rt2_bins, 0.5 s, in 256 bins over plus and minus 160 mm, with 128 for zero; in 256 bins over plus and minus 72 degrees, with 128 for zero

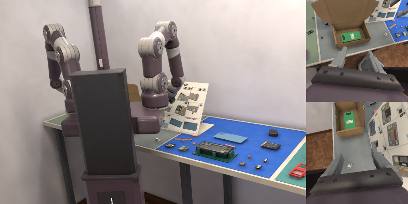R 355 -155 167, 34 56 -76, 86 -52 0, 84. L 335 237 221, 41 -59 -70, -82 -57 0, 60. Base. Camera -1384 -420 716, 95 16 -28, 14 -99 -10

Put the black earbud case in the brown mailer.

0 106 38 131 128 128 122 26 128 127 128 128 128 128 91 128 128 128
